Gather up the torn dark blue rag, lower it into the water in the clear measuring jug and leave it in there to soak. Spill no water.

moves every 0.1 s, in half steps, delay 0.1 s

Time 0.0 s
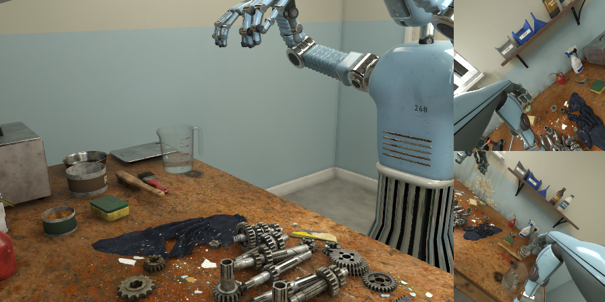C517 R511516596500600501419500441108t516523626i525655627m507655627r489656622l472656603e572530650 L525509466500600500581500559108t516477626i525345627m506345627r489344622l472344603e613499453

hold
Re492506497
Re486510493
Re481512489
Re475518487
Re475514487 L503498500
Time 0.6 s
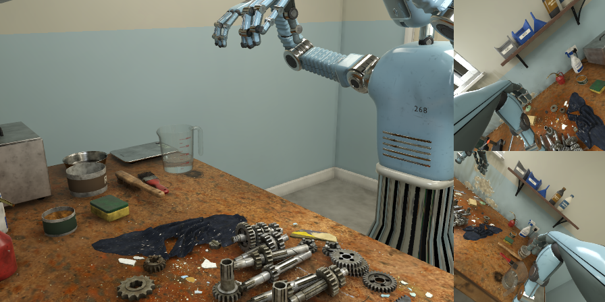C517 R511516596500600501419500441108t516523626i525655627m507655627r489656622l472656603e569532648 L525509466500600500581500559108t516477626i525345627m506345627r489344622l472344603e613500453

Re478516487
R501500498e477512484 L501500498
Re475510483
Re474510482
Re477514484
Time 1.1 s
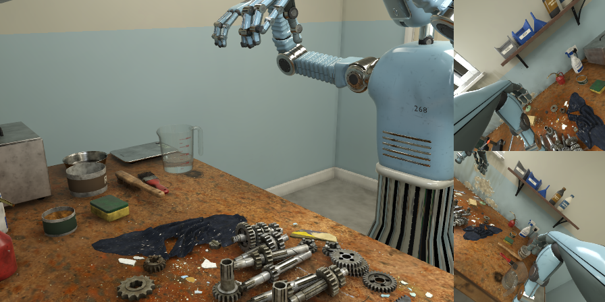C517 R511516596500600501419500441108t516523626i525655627m507655627r489656622l472656603e562536644 L525509466500600500581500559108t516477626i525345627m506345627r489344622l472344603e613499453

R502506494e482516487
R495518482e489518492
R491530467
R486544454
R482556441500502500500
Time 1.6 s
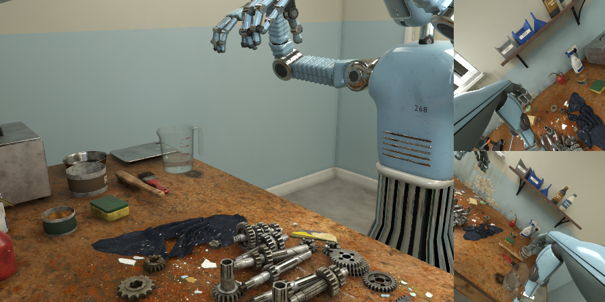C517 R510521591500600501419500441108t516523626i525655627m507655627r489656622l472656603e558541641 L525509466500600500581500559108t516477626i525345627m506345627r489344622l472344603e613499453

R480568430
R478572424497502500500
R477572421497502500500
R478570419497502500500
R477568418497502500500
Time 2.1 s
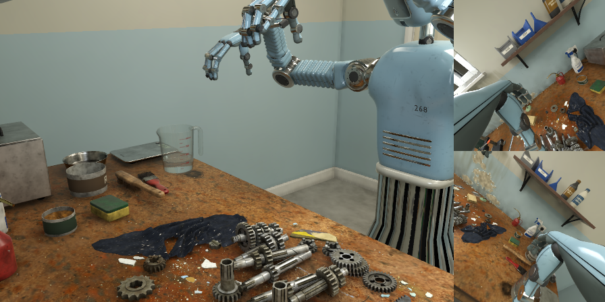C517 R504540571500600501418501443108t516523626i525655627m507655627r489656622l472656603e557547641 L525509466500600500581500559108t516477626i525345627m506345627r489344622l472344603e613499453

R475564414497504500500
R475560410
R476552415499504502500
R480542430
R483534444496504502500e475476470
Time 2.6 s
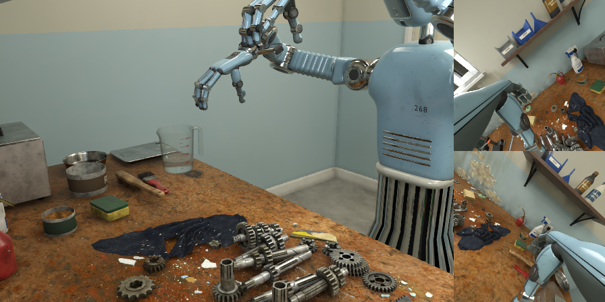C517 R497557548501600502416502446108t516523626i525655627m507655627r489656622l472656603e554535637 L525509466500600500581500559108t516477626i525345627m506345627r489344622l472344603e613499453

R481530443496504502500e448552456
R476536422497504500500e426588424
R470542406499506502500
R470540399499506502500
R472536400499506502500 L503500500
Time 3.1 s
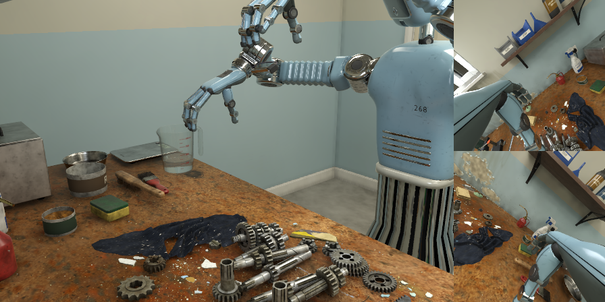C517 R490568527500600500414501450108t516523626i525655627m507655627r489656622l472656603e539545620 L525509466500600500581500559108t516477626i525345627m506345627r489344622l472344603e613499453

R471536402499506502500
R470536403499508502500
R470536403499508502500 L503498500
R468536402499508502500
R469540405499508502500
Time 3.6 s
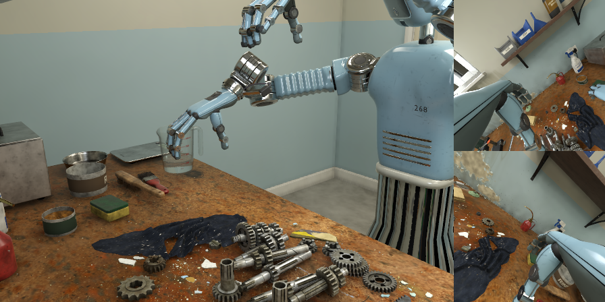C517 R482578499501600500411501455108t516523626i525655627m507655627r489656622l472656603e529556590 L525509466500600500581500559108t516477626i525345627m506345627r489344622l472344603e613499453

R468548409499508502500 L500500500
R469560418499508502500
R473568427499508502500
R476570444498506503500
R480564462498506503500
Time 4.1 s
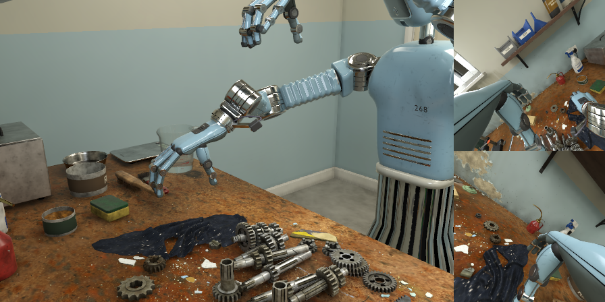C517 R475593475501600501408501461108t516523626i525655627m507655627r489656622l472656603e531561563 L525509466500600500581500559108t516477626i525345627m506345627r489344622l472344603e613499453

R486550478
R489534488
R494518498
R498506503
hold
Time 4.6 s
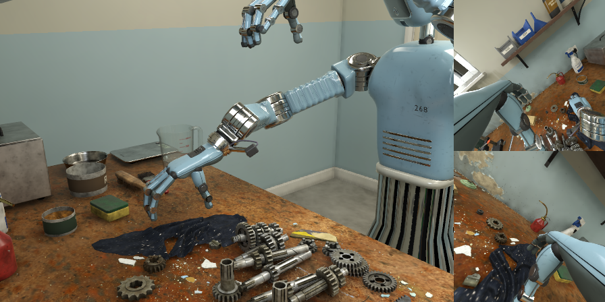C517 R472603470500600501407500463108t516523626i525655627m507655627r489656622l472656603e535565555 L525509466500600500581500559108t516477626i525345627m506345627r489344622l472344603e613499453

hold
R500514500
R500528500
R499538502e503510502
R499542502
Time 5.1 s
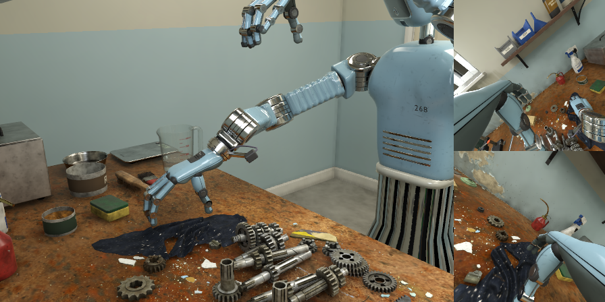C517 R472607470500600500407500463108t516523626i525655627m507655627r489656622l472656603e535566555 L525509466500600500581500559108t516477626i525345627m506345627r489344622l472344603e613499453

R500538503
R502530501
R503522500
R503518500
R500510500
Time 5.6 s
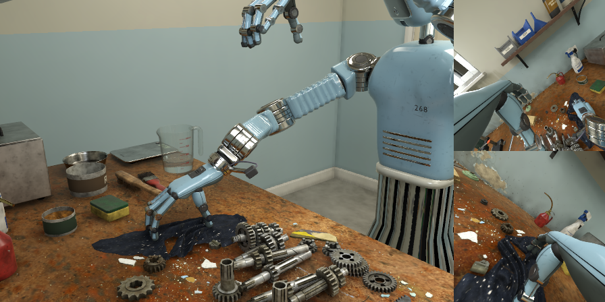C517 R472616470500600500407500463108t516523626i525655627m507655627r489656622l472656603e536570555 L525509466500600500581500559108t516477626i525345627m506345627r489344622l472344603e613499453

hold
hold
Rt500505500i500495500m500495500r500495500l500497502
hold
Rt500505500i500495500m500495500r500495500l500497502
Rt500504501i500495500m500495500r500495500l500493501
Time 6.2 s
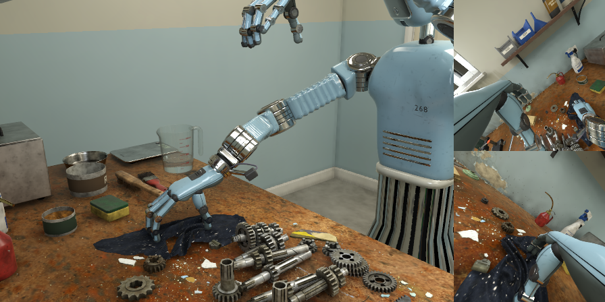C517 R472616470499600500407500463107t516527626i525651627m506651627r489651622l472653605e537570555 L525509466500600500581500559108t516477626i525345627m506345627r489344622l472344603e613499453

Rt500504502i500495500m500494500r500495500
Rt500505500i500495500m500494500r500495500l500495500
Rt500505500i500495500m500494500r500495500l500496499
Rt500506499i500495500m500494500r500495500l500495500
Ri500495500m500494501r500495500l500495500
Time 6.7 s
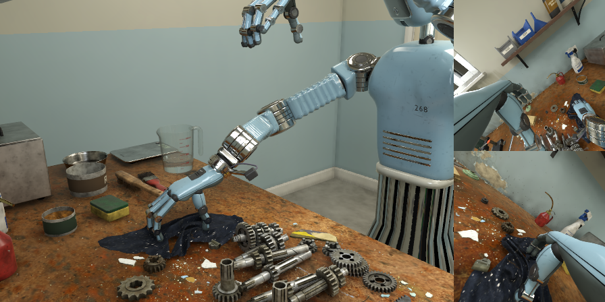C517 R472616470499600500407500463094t516533627i525643627m506644627r489644622l472643606e537570555 L525509466500600500581500559108t516477626i525345627m506345627r489344622l472344603e613499453

Ri500495500m500494501r500495500l500495500
Rt500504499i500495500m500494500r500495500l500495500
Ri500495500m500495500r500495500l500495500
Rt500505500i500495500m500495500r500495500l500495500
Ri500495500m500495500r500495500l500495500
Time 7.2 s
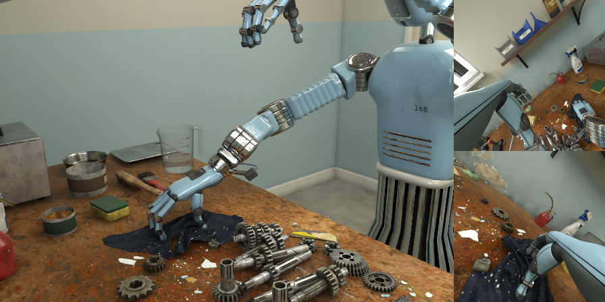C517 R472616470499600500407500463083t516537627i525636627m506636627r489637622l472636606e537570555 L525509466500600500581500559108t516477626i525345627m506345627r489344622l472344603e613499453

Rt500505500i500495500m500495500r500495500l500496500
Rt500505500i500495500m500495500r500495500l500496500
Rt500505500i500495500m500495500r500495500l500496500
Rt500505500i500495500m500495500r500495500l500495500
Rt500505500i500495500m500495500r500495500l500495500
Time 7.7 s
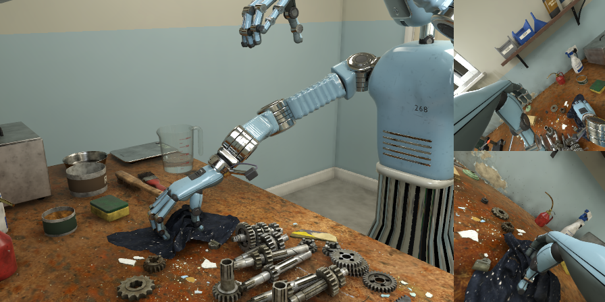C517 R472616470500600500407500463065t516546628i525628627m506629627r489628622l472628606e537570555 L525509466500600500581500559108t516477626i525345627m506345627r489344622l472344603e613499453

Rt500505500i500495500m500495500r500495500l500495500
Rt500505500i500495500m500495500r500495500l500495500
Rt500505500i500495501m500495501r500495500l500495500
Rt500505500i500495501m500495501r500495500l500495500
Rt500505499i500495500m500495500r500495500l500495500
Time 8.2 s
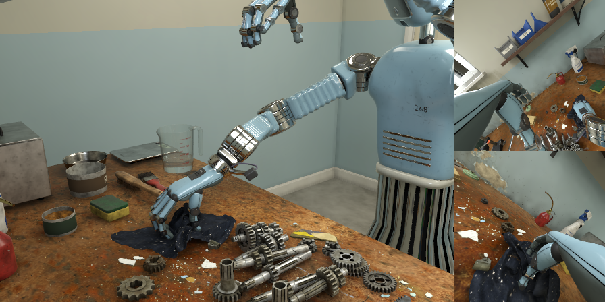C517 R472616470500600500407500463051t516553628i525620628m506622627r489620622l472620606e537570555 L525509466500600500581500559108t516477626i525345627m506345627r489344622l472344603e613499453

Rt500505500i500495500m500495500r500495500l500495500
Rt500505500i500495500m500495500r500495500l500495500
Rt500505499i500495500m500495500r500495500l500495500
Ri500495500m500495500r500495500l500495500
Rt500504499i500495500m500495500r500495500l500495500
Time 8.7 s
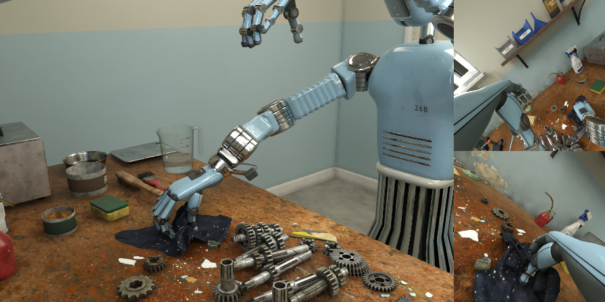C517 R472616470499600500407500463036t516561627i525613628m506614627r489613622l472612606e537570555 L525509466500600500581500559108t516477626i525345627m506345627r489344622l472344603e613499453

Rt500505499i500495500m500495500r500495500l500495500
Rt500505500i500495500m500495500r500495500l500495500
Rt499505502i500495500m500495500r500495500l500495500
Rt500505500i500495500m500495500r500495500l500495500
Rt500505499i500495500m500495500r500495500l500495500
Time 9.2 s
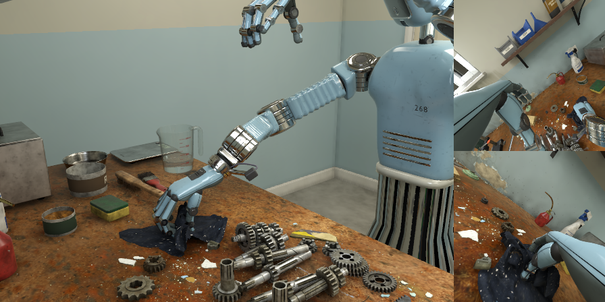C517 R472616470499600500407500463020t516569628i525606628m506607627r489605622l472604606e537570555 L525509466500600500581500559108t516477626i525345627m506345627r489344622l472344603e613499453

Rt500504498i500495500m500495500r500495500l500495500
Ri500495499m500495500r500495500l500495500
Rt500501499i500495499m500495500r500495500l501494500
Rt500506500i500495500m500495500r500495500l501494500
Ri500495500m500496500r500495500
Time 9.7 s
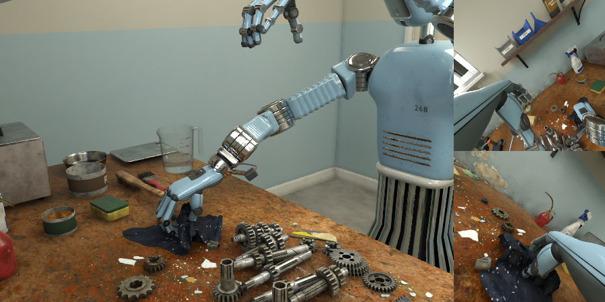C517 R472616470499600500407500463008t516574626i525598627m506599627r489597622l472596606e537570555 L525509466500600500581500559108t516477626i525345627m506345627r489344622l472344603e613499453

Ri500495500m500496500r500496500
Rt500500499i500495500m500496500r500496500
Rt500507498i500495500m500496500r500497500
Rt500507498i500495500m500496500
Rt500497501m500495500
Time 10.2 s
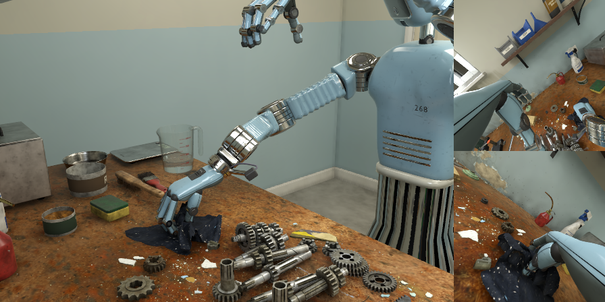C517 R472616470499600500407500463000t516578626i525593628m506595627r489591622l473593606e537570555 L525509466500600500581500559108t516477626i525345627m506345627r489344622l472344603e613499453

Rt501504499i499496499m500499500
Rt502514495i497491497m500495499
Rt502523490i496488495m500494497
Rt503524489i496487494m499492497
hold
Rt503522490
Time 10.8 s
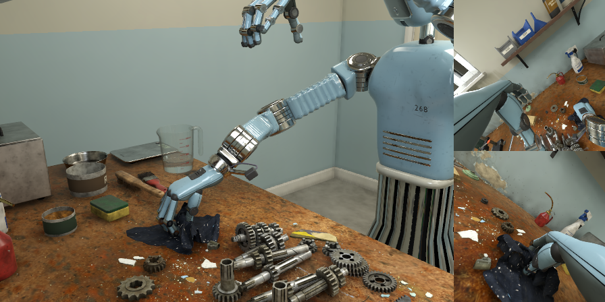C517 R472616470499600500407500463000t515580626i525591628m507594627r489591622l473593606e537570555 L525509466500600500581500559108t516477626i525345627m506345627r489344622l472344603e613499453

hold
hold
R500486503
R499468504500502500500
R498444506
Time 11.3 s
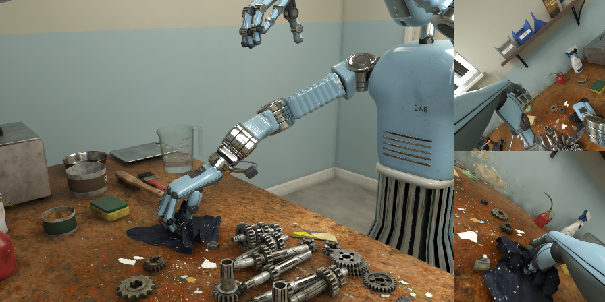C517 R472614471499600500407500464000t515581626i525591628m506594627r489591622l473593606e536570555 L525509466500600500581500559108t516477626i525345627m506345627r489344622l472344603e613499453

R501426506
R500412507498502499500
R500406510
R498402513501502498500e484448506
R497402518e485446504
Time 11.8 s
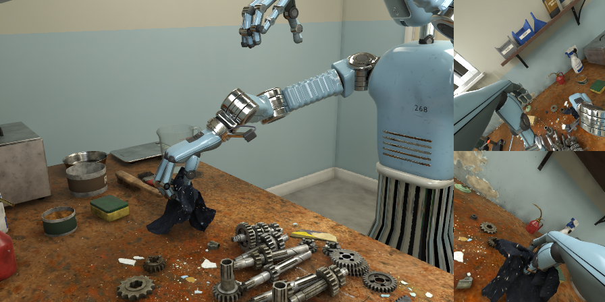C517 R471592473500600499406500465000t515581626i525591628m506594627r489591622l473593606e533562557 L525509466500600500581500559108t516477626i525345627m506345627r489344622l472344603e613499453

R496404527500502500500e486452512
R496408537500504500500
R493414549500504500500
R492418558500504500500
R491428569501506498500
